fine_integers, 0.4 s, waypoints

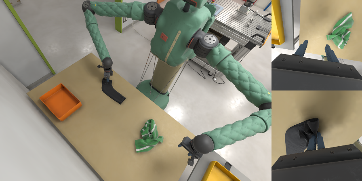R 552 -274 819, 13 9 -99, -81 -56 -15, 6. L 676 545 1070, 0 -1 -100, 0 -100 1, 60. Base. Camera 1015 335 1924, -44 -27 -86, -66 74 10
55245,-27388,81873,-26611,13922,-1063,614,67621,54480,107038,31355,59,-39,5963,0,0,0

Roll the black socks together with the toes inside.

55795,-27051,81785,-26855,13977,-854,46,67557,54434,107112,31363,59,-28,5963,-3,-1,-3
